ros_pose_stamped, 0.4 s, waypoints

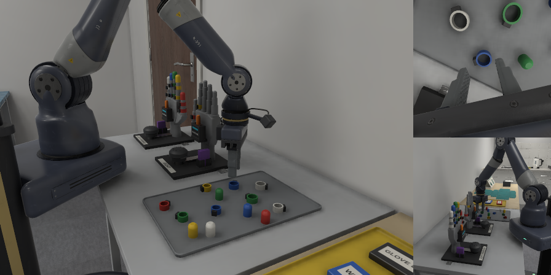R 224 -398 57, 0 0 -100, -98 -22 0, 41. Base. Camera -424 -663 362, 84 45 -30, 47 -88 0
pose: {position: {x: 0.2245, y: -0.3978, z: 0.0573}, orientation: {x: -0.780, y: 0.626, z: -0.001, w: 0.000}}
gripper: {position: 0.0408}
base: {forward: 0.0000, left: 0.0000, turn_left: 0.000}

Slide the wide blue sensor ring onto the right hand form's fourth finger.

pose: {position: {x: 0.2237, y: -0.3983, z: 0.0224}, orientation: {x: -0.784, y: 0.621, z: -0.001, w: 0.001}}
